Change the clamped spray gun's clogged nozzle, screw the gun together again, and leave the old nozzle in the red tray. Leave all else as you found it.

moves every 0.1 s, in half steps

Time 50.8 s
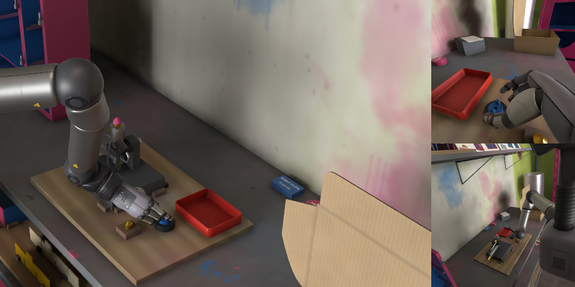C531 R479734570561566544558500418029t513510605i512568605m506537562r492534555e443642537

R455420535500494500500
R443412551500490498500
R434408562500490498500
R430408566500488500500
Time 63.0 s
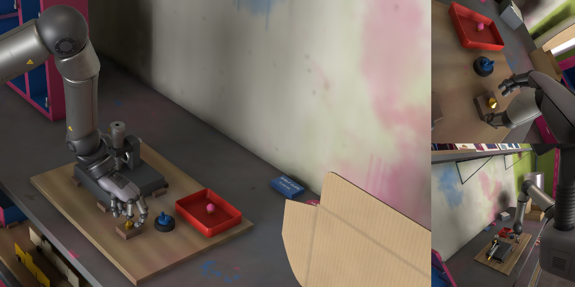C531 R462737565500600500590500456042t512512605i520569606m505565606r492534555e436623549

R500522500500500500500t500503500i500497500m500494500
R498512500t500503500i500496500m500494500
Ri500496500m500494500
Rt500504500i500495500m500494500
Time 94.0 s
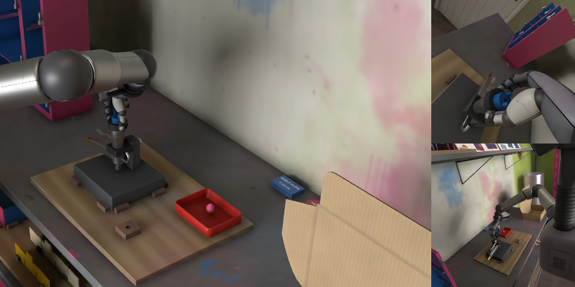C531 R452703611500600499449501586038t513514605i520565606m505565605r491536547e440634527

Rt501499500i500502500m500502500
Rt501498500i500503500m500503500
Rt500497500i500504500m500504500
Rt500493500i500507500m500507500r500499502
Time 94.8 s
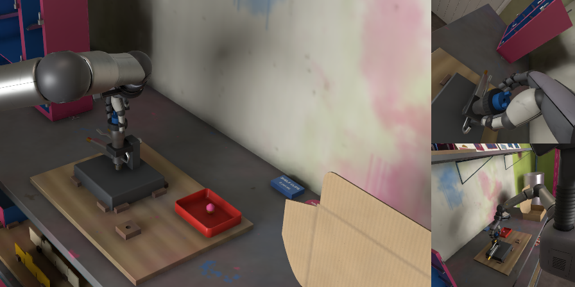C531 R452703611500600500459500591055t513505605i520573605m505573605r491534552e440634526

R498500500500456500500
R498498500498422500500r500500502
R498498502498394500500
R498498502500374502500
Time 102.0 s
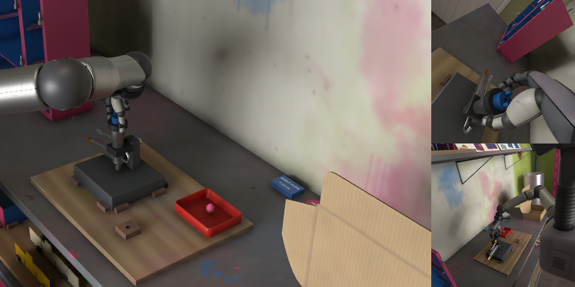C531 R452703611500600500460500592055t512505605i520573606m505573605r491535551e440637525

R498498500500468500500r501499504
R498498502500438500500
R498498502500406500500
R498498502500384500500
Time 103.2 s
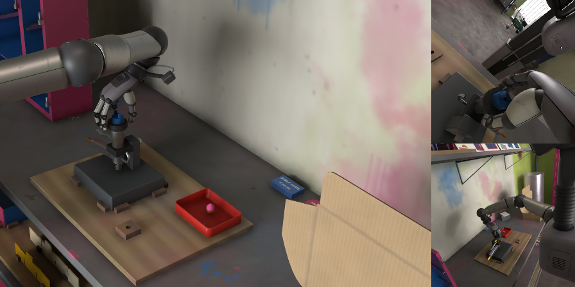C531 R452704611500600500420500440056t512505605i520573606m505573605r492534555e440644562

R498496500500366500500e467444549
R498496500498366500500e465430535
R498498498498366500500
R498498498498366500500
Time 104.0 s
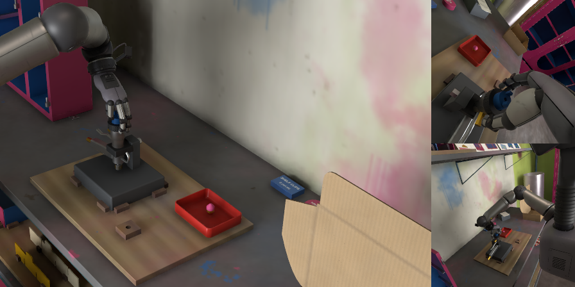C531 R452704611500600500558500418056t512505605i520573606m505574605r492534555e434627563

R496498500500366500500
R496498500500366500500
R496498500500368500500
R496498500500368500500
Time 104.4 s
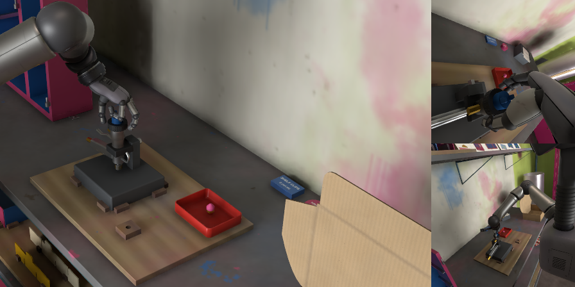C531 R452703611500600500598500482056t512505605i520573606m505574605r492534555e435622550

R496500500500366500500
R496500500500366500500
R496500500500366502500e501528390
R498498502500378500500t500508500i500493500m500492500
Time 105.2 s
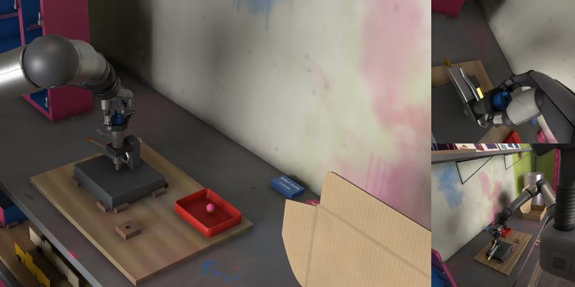C531 R452703611500600500549500587041t513513605i520567606m505567605r492534555e436626523

R500498502500496500500m500499500r500500501
R500498500500510500500t501517497i499492499m500493498r500500499
R500498500500532500500t502530491i499486497m500487496r500500497
R498498502500564500500t503536487i498483496m500484495
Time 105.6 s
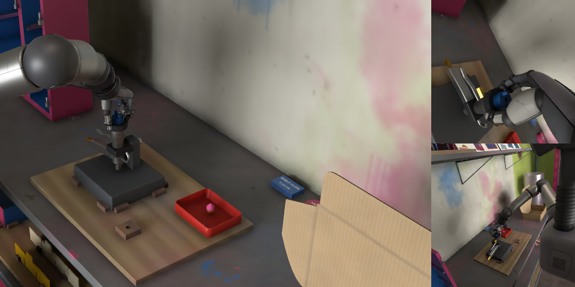C531 R452703611500600500552500585037t513515605i520564605m505565605r491534554e436626524

R500498502500598500500i498483496r500500498e505488554
R500498502500622498500t503536487i498480495m499481494r500500498
R500498502500636498500t502534487i498481495m499482494r500500498
R500498502500640498500t502531489i498483496m500484495r500500498
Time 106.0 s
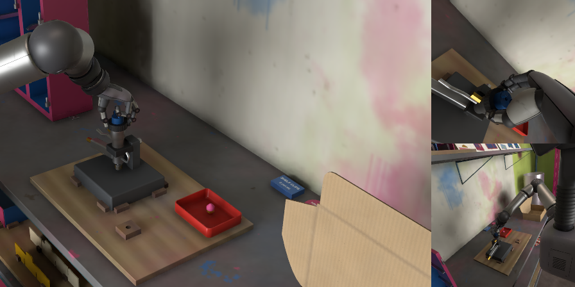C531 R452704611499600500592501540036t513515605i521564605m505565605r491534551e436623535

R500498500500640498500t502528491i498486497m500486496r500500498
R500498500500640498500t502525493i498488498m500488497r500501498
R498498500498640498500t502523494i498489498m500489497r500501498
R498498498498640498500t502522494i499490498m500490497
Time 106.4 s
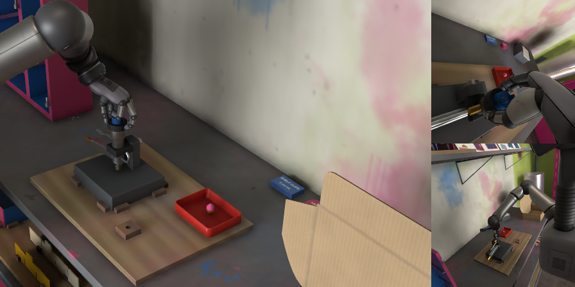C531 R452704611499600500592501461037t513515605i520564605m505565605r491534549e434623554

R498498498498640498500t502521495r500501499
R496498498500640498500i499491498r500501499
R496498500500640498500t502524494i498490498m499489497
R496498500500640498500
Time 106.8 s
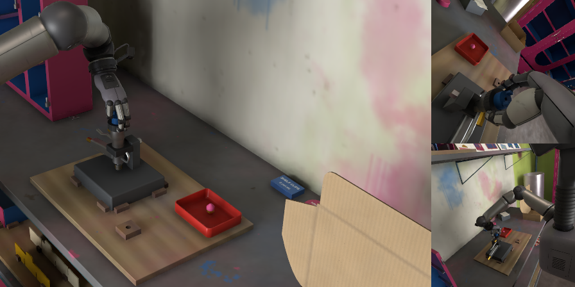C531 R452704611500600500536500407037t513515604i520564605m505565605r491535547e433629566

R496498500500640500500t502527493i498487498m499487497r500501499
R496496500500640500500t503528492m500487496
R494498500500638500500i498486497m500486496
R494498500500638500500
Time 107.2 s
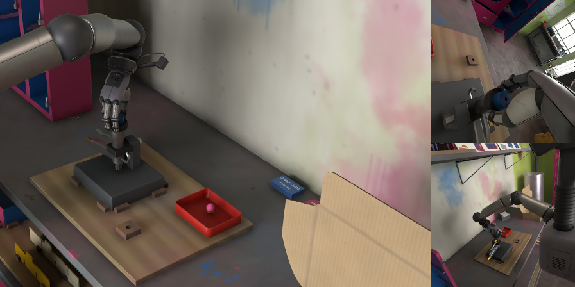C531 R452704611500600500458500409037t513515604i520564606m505565605r491536547e435636569

R494498500500638500500t502527492
R496498500498640500500
R496498502498640500500t501526493i499487497m500487496e532518413
R496498502498634500500e533522397
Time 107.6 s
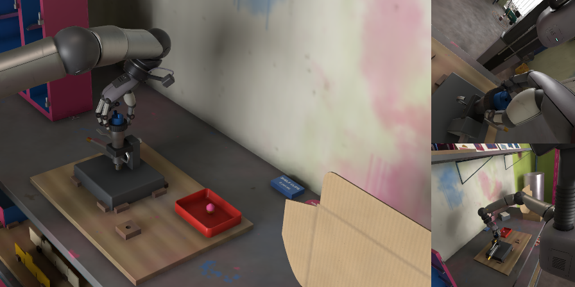C531 R452704611500600500406500467037t514515604i520564605m505564605r491536547e439639561

R496498502500622500500e529524389
R496498502500608500500
R496498502500596500500t501525494i498488498m499488497
R496498504500586500500i498489498
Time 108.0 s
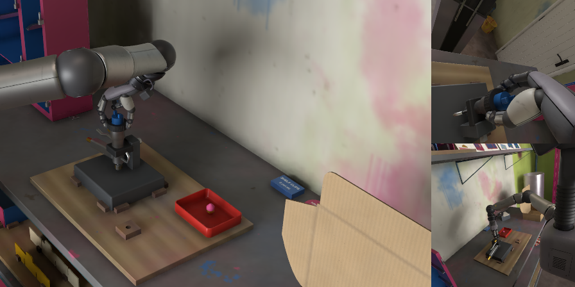C531 R452704611500600500405500531036t510515604i521563605m506565605r491536547e443641544

R498498504500578500500t505525494
R498498506500570500500t508524494i498491498
R500498506500564500500
R500498506500556500500t511523495m499488497
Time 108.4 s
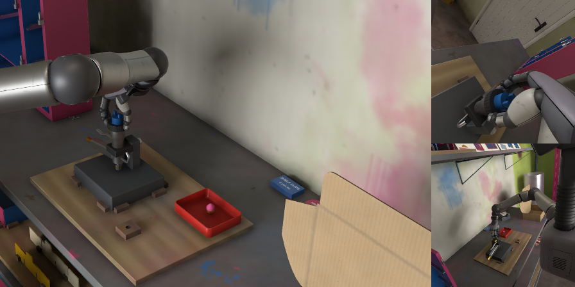C531 R452704611500600500425500566036t507514604i522562605m506565605r491536547e442639533

R500498504500548498500m499489497
R496498500500534500500t512522495i497490498
R494498498500520500500t512522495m500492497
hold
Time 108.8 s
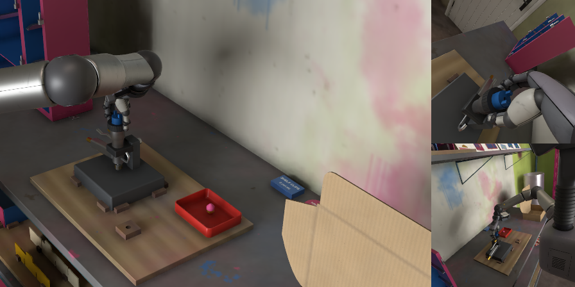C531 R452704611499600501442499581036t507515604i521563605m505563605r491536547e441637529

R494498498498504498500t514522495i497490498
hold
Rt515523494
hold
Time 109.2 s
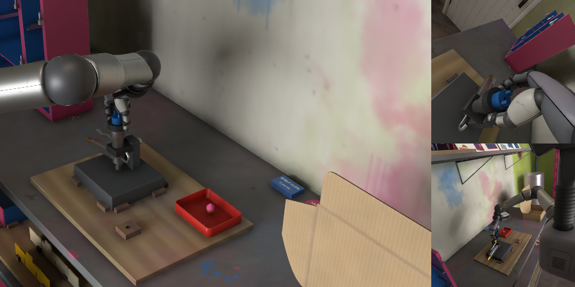C531 R452704611500600500443500582036t508515604i520564605m506563605r491536547e441637529

Rt512518497i498492499m499494499
Rt504506500i499497500m500498500
Rt500499500i500501500m500501500
Rt500498500i500502500m500502500
Rt501497500i500503500m500503500
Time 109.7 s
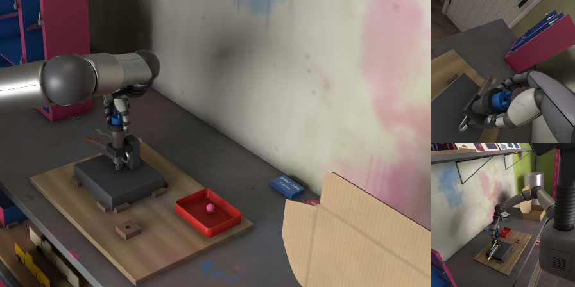C531 R452704611500600500443500582040t506512604i520565605m505565605r491536547e441637529

Rt501497500i500504500m500504500
Rt503488500i500511500m500511500r500499504
Rt504488500i500511500m500512500r500497505
Rt504492500r500498506
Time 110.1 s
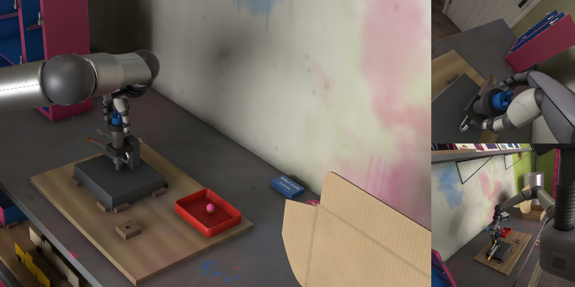C531 R452704611500600500443500582063t510501604i520576606m505576605r491534551e441637529

Rt503497500r500499505
hold
Rt501500500r500500502
hold
R498492500
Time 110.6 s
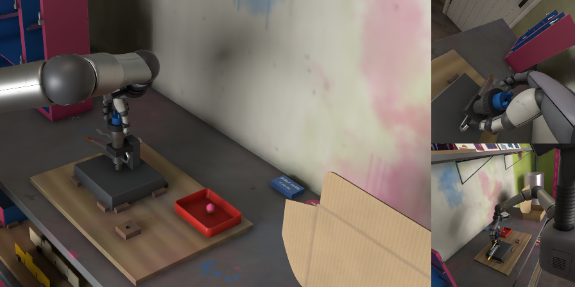C531 R452704611500600500443500582066t512500604i520578605m505578605r491534555e441637529

R498484500
R498464500
R496446500
R490428496
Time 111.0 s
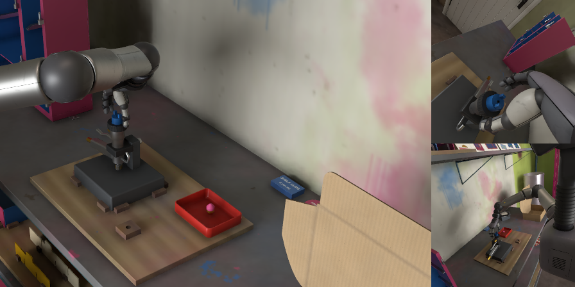C531 R452698611500600500443500582066t512500604i520578605m505578605r491534555e440635528

R480416489e487478472
R469404479
R459400469
R461414471
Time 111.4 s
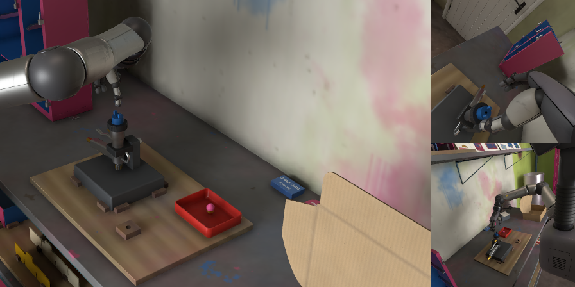C531 R447682607500600500443500582066t512500604i520578605m505578605r491534555e438631522

R467434477
R480462487
hold
hold
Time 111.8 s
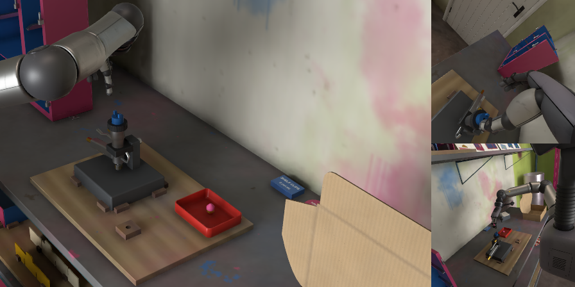C531 R444676605500600500443500582066t512500604i520578605m505578605r491534555e435629518

hold
hold
hold
hold
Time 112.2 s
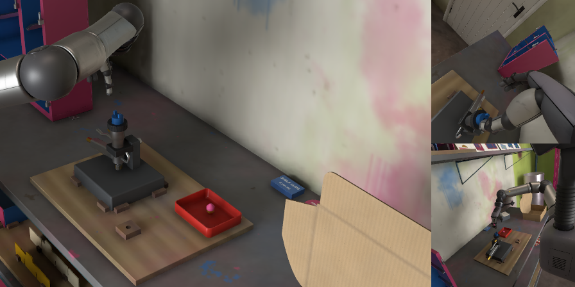C531 R444676605500600500443500582066t512500604i520578605m505578605r491534555e435629518

hold
hold
hold
hold
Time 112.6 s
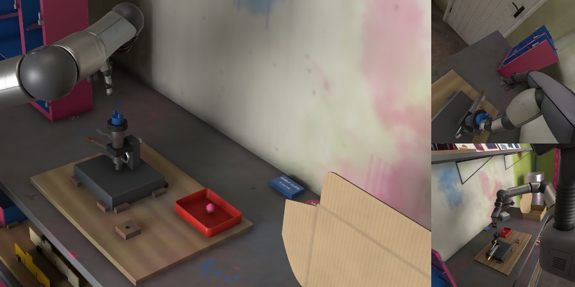C531 R444676605500600500443500582066t512500604i520578605m505578605r491534555e435629518

done
